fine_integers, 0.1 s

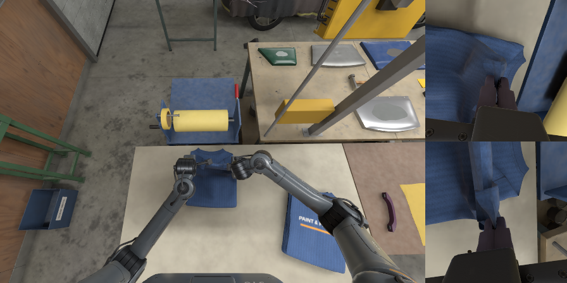R 403 -110 159, 28 0 -96, 96 2 28, 4. L 410 101 159, 28 1 -96, 96 2 28, 7. Base. Head 0 69. Camera 216 0 980, 36 0 -93, 0 -100 0
40338,-11007,15872,20488,20938,2934,407,41049,10138,15917,20518,20890,3034,719,0,0,0,-3,12009

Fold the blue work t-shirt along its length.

38478,-10907,18053,20186,20633,3432,0,39199,10339,18101,20265,20637,3450,654,19,2,0,-10,12009
